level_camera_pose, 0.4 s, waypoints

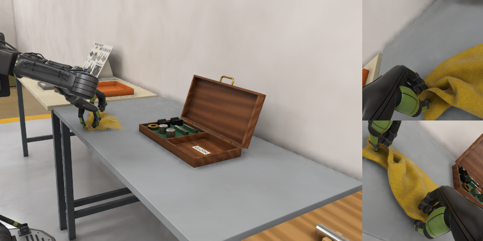R -411 507 1527, 1 100 0, 88 -1 48, 24, tips 15 28 124, 21 67 125, 4 66 125, -13 64 122, -27 68 110. L -416 495 1738, 0 100 -1, -84 -1 -55, 18, tips 15 -30 125, 21 -63 125, 4 -63 126, -13 -64 122, -28 -66 109. Base. Camera 522, 1 29 96, 100 -4 0
R397627632501600500588499548024t500500500i500500500m500500500r500500500l500500500 L396624684500600499416499445018t500500500i500500500m500500500r500500500l500500500 B500500500

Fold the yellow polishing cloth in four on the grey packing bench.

R397627631500600499588500548013t500505500i500495500m500494500r500491500l500490500 L396624684500600499416499445004t500493500i500508500m500509500r500509500l501509500
